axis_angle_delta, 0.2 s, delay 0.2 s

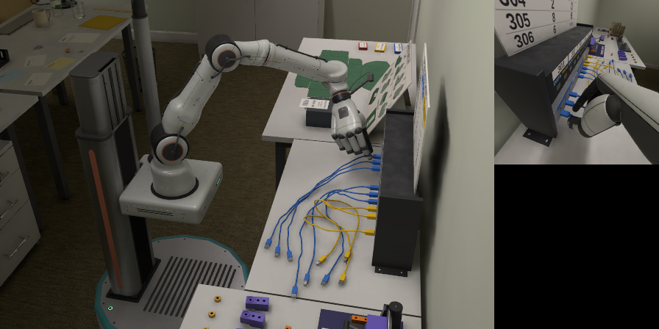R 717 168 102, 48 0 -87, 1 -100 0, 5, tips 21 47 176, 22 86 178, 9 61 105, -14 57 93, -31 55 85. Base. Camera 745 -1514 1144, -22 81 -55, 97 24 -3

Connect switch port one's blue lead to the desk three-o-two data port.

position: -5.6 0.1 6.3; rotation: -0.24 0.88 -0.41 0.1; gripper: 2.7; thumb: 0.0 -1.5 0.0; index: -0.1 1.4 0.0; middle: 0.0 0.0 0.0; ring: 0.0 0.0 0.0; little: 0.0 0.0 0.0
base: 0.0 0.0 0.0
